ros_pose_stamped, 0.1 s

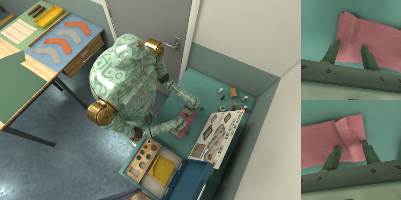R 365 28 29, 0 4 -100, 1 -100 -4, 50. L 368 204 30, 0 1 -100, 1 -100 -1, 50. Base. Camera 447 -332 1288, -28 33 -90, 83 55 -6
right_pose: {position: {x: 0.3649, y: 0.0277, z: 0.0291}, orientation: {x: -1.000, y: -0.005, z: 0.000, w: 0.018}}
right_gripper: {position: 0.0502}
left_pose: {position: {x: 0.3676, y: 0.2038, z: 0.0300}, orientation: {x: -1.000, y: -0.004, z: -0.001, w: 0.005}}
left_gripper: {position: 0.0504}
base: {forward: 0.0000, left: 0.0000, turn_left: 0.000}

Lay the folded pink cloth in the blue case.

right_pose: {position: {x: 0.3645, y: 0.0275, z: 0.0250}, orientation: {x: -1.000, y: -0.006, z: 0.000, w: 0.017}}
left_pose: {position: {x: 0.3672, y: 0.2037, z: 0.0257}, orientation: {x: -1.000, y: -0.004, z: -0.001, w: 0.005}}
